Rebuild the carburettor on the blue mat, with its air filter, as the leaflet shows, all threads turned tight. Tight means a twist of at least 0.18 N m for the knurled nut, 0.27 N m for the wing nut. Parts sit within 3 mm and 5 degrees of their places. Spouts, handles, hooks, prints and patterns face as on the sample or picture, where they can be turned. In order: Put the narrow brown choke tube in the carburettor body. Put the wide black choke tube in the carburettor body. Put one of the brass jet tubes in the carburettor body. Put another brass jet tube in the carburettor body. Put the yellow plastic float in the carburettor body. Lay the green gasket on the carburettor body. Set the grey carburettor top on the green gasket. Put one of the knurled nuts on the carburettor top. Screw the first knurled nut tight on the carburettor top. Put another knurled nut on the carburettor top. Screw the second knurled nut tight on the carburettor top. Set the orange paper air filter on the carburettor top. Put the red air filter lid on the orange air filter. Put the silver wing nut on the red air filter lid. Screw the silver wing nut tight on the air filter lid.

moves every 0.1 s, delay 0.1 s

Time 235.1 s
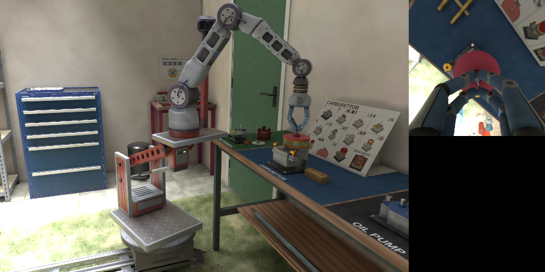C514 R602572575501600500599499487000t518493646i518507647m482507647r482493647e529458606

R500500500500439500500t500506498i500490496m500490496r500510496
R500500500500439500500t500514493i500479489m500479489r500521489
R501500500500439500500t500513493i500481490m500481490r500520489
R501500500499439500500t500505497i500492496m500492496r500510495
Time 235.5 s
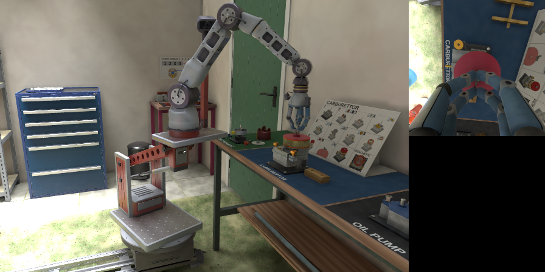C514 R602572575500600500573500568000t518495646i518505646m482505646r482494647e530458606

R500500501499439500500t500502499i500496498m500496498r500505498
R500500501500443500500m500496498
R500500500500464500500t500502499i500496498m500496498
R500500500500486500500i500496498
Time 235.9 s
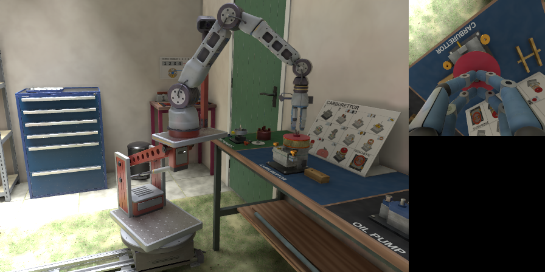C514 R602572575501600500508500600000t518493646i518506646m482506646r482494647e530458606

hold
hold
R500507500
R500513499500504500500m500496498r500505498
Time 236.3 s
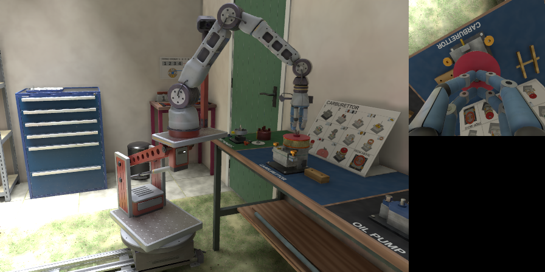C514 R602573575501600500506500600000t518493646i518506646m482506646r482494647e530458606

R500511499500523500500
R500504500500544500500
R500501500500555500500r500504497
R500500500500556500500
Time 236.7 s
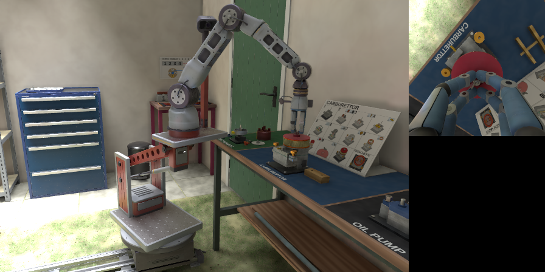C514 R602576575500600500555500584000t518493646i518506646m482507646r482494647e531459605

R500500500500557500500i500497499m500496498r500504498
R500500500500557500500
R500500500500557500500
R500500500500557500500
